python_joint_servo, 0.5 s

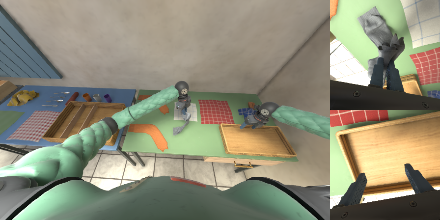R joints -4 84 -25 113 71 -66 29, 521 -598 962, 0 0 -100, 0 -100 0, 75. L joints 43 14 -62 103 60 -100 121, 614 -150 1017, -17 -21 -96, 75 -67 1, 8. Torso joints 915. Base. Head 0 52. Camera 137 -8 1667, 61 0 -79, 0 -100 0
right.servo_j([-0.074, 1.460, -0.434, 1.979, 1.240, -1.156, 0.500])
right.gripper.move(0.075)
left.servo_j([0.759, 0.245, -1.087, 1.790, 1.047, -1.737, 2.112])
left.gripper.move(0.008)
torso.move(0.915)
base.move(0.000, 0.000, 0.000)
head.move(0.000, 0.907)

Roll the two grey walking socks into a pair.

right.servo_j([-0.074, 1.460, -0.434, 1.979, 1.240, -1.155, 0.499])
left.servo_j([0.734, 0.253, -1.048, 1.796, 1.058, -1.726, 2.176])
left.gripper.move(0.006)
